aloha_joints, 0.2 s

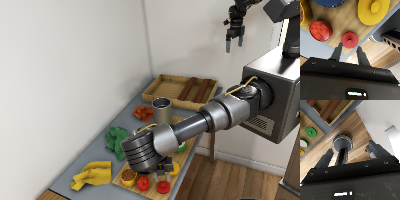R joints 139 36 -127 109 -74 35 154, 484 -309 426, 0 0 -100, 0 -100 0, 110. L joints 86 81 -121 125 -61 -20 89, 293 475 81, 0 0 -100, -65 -76 0, 44. Torso joints 866. Base. Camera -265 858 961, 70 -47 -54, -62 -78 -12
[1.508, 1.405, -2.114, 2.179, -1.059, -0.343, 1.554, 0.40, 2.429, 0.636, -2.209, 1.894, -1.299, 0.606, 2.693, 1.00, 0.866, 0.000, 0.000, 0.000]

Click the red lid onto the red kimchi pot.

[1.493, 1.398, -2.119, 2.166, -1.039, -0.348, 1.545, 0.33, 2.429, 0.635, -2.209, 1.893, -1.299, 0.606, 2.693, 1.00, 0.866, 0.000, 0.000, 0.000]
